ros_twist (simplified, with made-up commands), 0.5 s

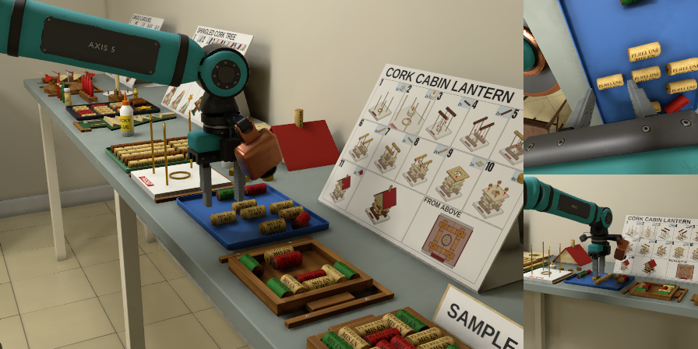R 520 -124 56, 0 0 -100, 100 -6 0, 50. Camera 49 -1037 431, 49 81 -31, 86 -52 0

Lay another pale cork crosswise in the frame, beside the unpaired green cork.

twist: {linear: {x: -0.001, y: 0.000, z: -0.041}, angular: {x: 0.00, y: 0.00, z: 0.00}}
gripper: {position: 0.050}
